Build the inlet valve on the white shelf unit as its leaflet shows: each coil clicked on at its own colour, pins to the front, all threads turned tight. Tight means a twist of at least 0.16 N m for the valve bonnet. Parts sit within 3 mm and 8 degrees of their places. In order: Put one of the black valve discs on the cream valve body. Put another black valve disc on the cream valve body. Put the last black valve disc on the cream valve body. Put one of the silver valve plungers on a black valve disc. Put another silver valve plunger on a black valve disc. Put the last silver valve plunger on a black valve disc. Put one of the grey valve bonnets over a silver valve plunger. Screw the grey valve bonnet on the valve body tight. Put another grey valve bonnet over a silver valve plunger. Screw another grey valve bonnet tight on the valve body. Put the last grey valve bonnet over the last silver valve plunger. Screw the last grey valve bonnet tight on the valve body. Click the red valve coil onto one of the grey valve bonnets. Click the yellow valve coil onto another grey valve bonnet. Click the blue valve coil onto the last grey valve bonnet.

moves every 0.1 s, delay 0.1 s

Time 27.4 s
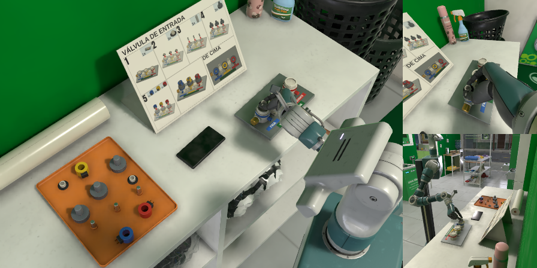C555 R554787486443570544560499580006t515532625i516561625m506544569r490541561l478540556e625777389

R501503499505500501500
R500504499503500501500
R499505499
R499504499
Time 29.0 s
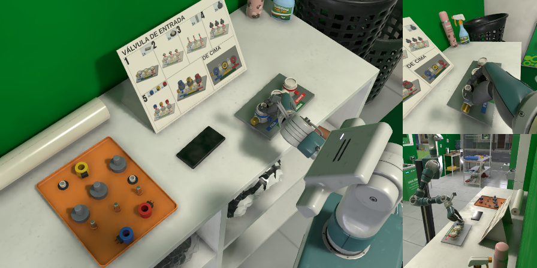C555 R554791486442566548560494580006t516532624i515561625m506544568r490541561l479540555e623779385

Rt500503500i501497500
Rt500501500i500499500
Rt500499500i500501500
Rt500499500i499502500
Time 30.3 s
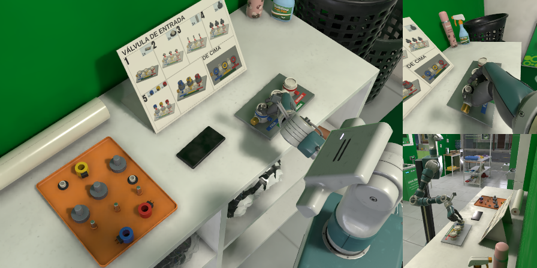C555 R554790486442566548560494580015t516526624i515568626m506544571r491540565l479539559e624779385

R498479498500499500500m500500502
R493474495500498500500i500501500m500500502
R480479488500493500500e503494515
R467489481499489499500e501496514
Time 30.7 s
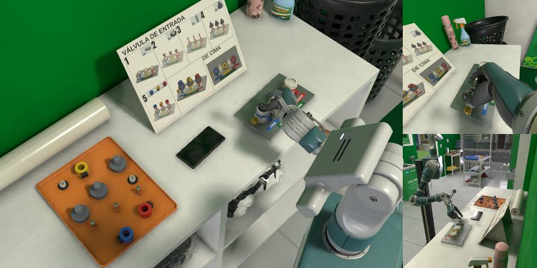C555 R552782485441566547558495581017t516525624i515570625m507544574r491540566l478539559e624777389

R458499476499486499500e497498512
R454504473499485500500e494501510
R453507472499485500500e493501511
R453507473499484499500
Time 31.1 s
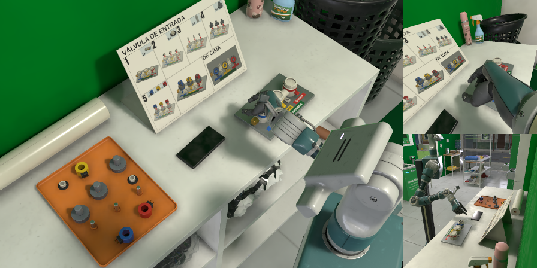C555 R535782475434567533541495591017t516525624i515570626m507544574r491540566l478539559e622777393

R453506473499484499500
R453507473498484499500
R453507473499485499500e485501517
R454507473499485499500e483501519
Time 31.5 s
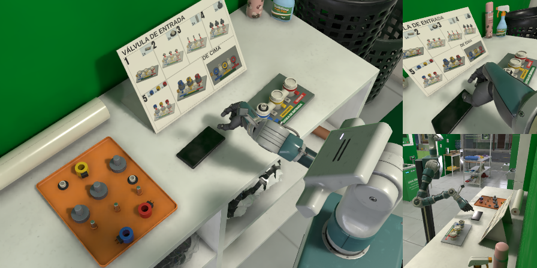C555 R515785463430569517520497598017t516525624i515570626m507544574r491540566l478539559e616779399

R454506473499484499500e481501519
R453507473499484499500e478502518
R453506473499484499500
R454507473499485499500
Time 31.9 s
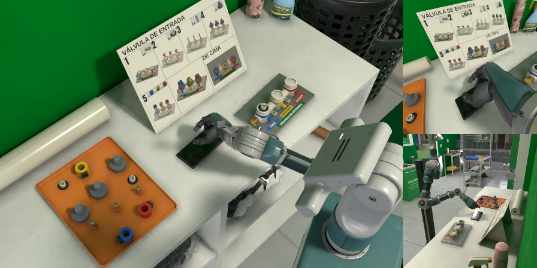C555 R495788452429570500498498600017t516525624i515570626m507544574r491540566l478539559e606780406

R456506475499485500500
R458505476499486500500
R462504478500487499500
R467504480500489499500e476498513
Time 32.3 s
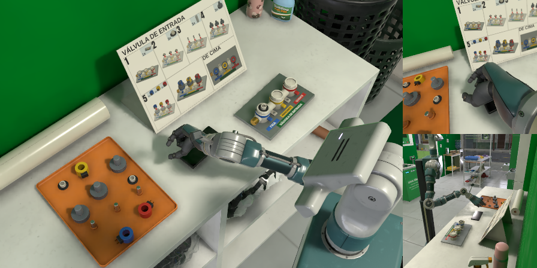C555 R477791441431571485478499597017t516525624i515570626m507544574r491540566l478539559e594781411

R472504483500490500500
R476503486500492500500
R480502487499493500500
R484501490500495500500
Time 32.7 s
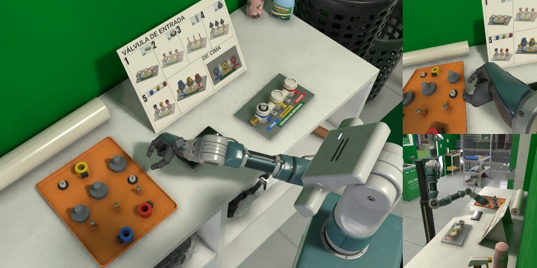C555 R466793434435572476465499594017t516525624i515570626m507544574r491540566l478539559e585780414

R489500493500496500500
R494500495
hold
R500500498
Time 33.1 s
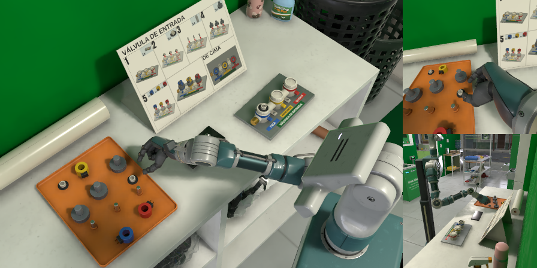C555 R461793432436572473460500592017t516525624i515570626m507544574r491540566l478539559e583780415

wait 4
R501499498
hold
hold
R501500498
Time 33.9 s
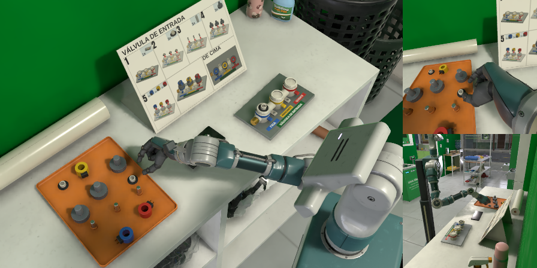C555 R461793432436572473461500592017t516525624i515570626m507544574r491540566l478539559e583780414

hold
hold
R498501498
R495505497
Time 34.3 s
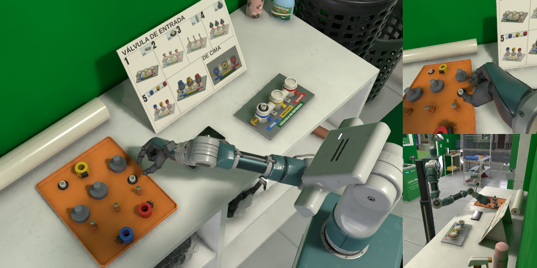C555 R461794431436572473461500592017t516525624i515570626m507544574r491540566l478539559e583781414

R491510495
R488514494
R487516493
R489515494
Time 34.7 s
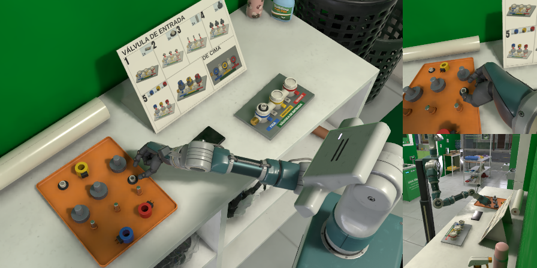C555 R457799430436572472460500592017t516525624i515570626m507544574r491540566l478539559e579783411

R492513495
R494511496
R496509497
R498506497
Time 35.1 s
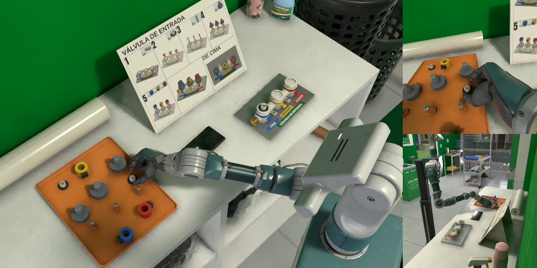C555 R454804428436572472460500592017t516525624i515570626m507544574r491540566l478539559e576784408

R500503498
hold
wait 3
R500500499
R499500500t500502500i500497500
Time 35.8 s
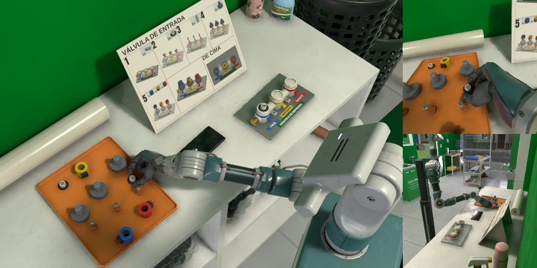C555 R453805428436572472460500592017t516525624i515570626m507544574r491540566l478539559e576784408

Rt500504500i500495500
Ri500495500
Rt500504500i500495500
Rt499504500i500495500
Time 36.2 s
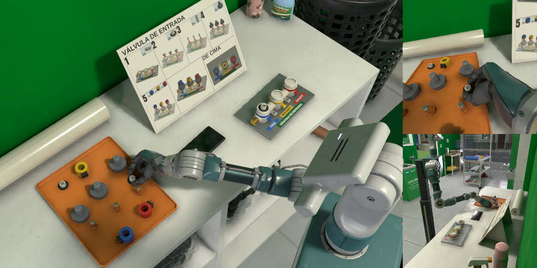C555 R453805428436572472460500592011t516528624i516565626m507544574r491540566l478539559e576784408

Ri500494500
R501499499t499503500i500494500
Rt500501500i500498499
Rt501504499i501496498m500500498r499500499l500500499
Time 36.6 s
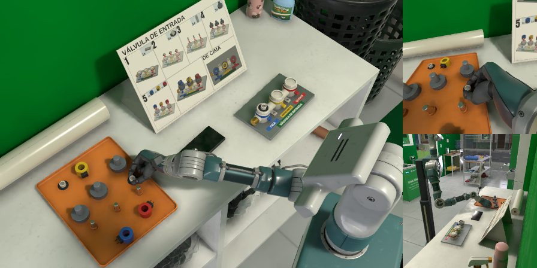C555 R453805429436572472460500592007t515531625i515560626m507544574r491540566l478539559e576784408

Rm500500497r499500497l501500497
R500498498t501506499i501494499m500500497r500500497
R500494498m500500497r500500497
R501488499t500505499m500500497r500501498l500501498
